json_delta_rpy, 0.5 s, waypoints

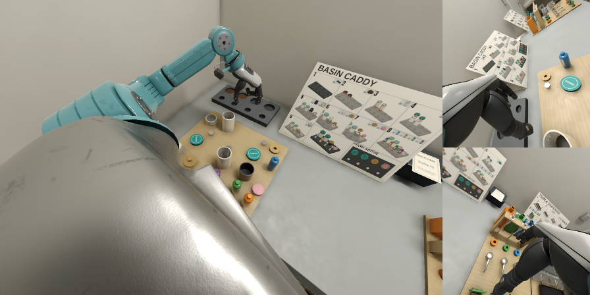R 461 -371 201, 1 0 -100, 100 0 1, 96, tips 15 -12 123, 21 106 124, 4 106 125. L 459 396 164, 0 1 -100, -79 61 1, 42, tips 15 -8 124, 15 -85 126, 6 -43 74. Base. Camera 106 59 537, 32 47 -82, 83 -56 0

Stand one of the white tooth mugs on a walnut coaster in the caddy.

{"right": {"position": {"x": 0.0, "y": 0.0, "z": 0.3}}, "left": {"position": {"x": -48.5, "y": -109.1, "z": 37.0}, "rotation": {"roll": -0.3, "pitch": -0.1, "yaw": -32.6}, "thumb": {"thumb_x": 0.0, "thumb_y": -0.1, "thumb_z": 0.0}, "index": {"index_x": 0.0, "index_y": -0.2, "index_z": 0.0}, "middle": {"middle_x": 0.0, "middle_y": 0.0, "middle_z": 0.1}}}
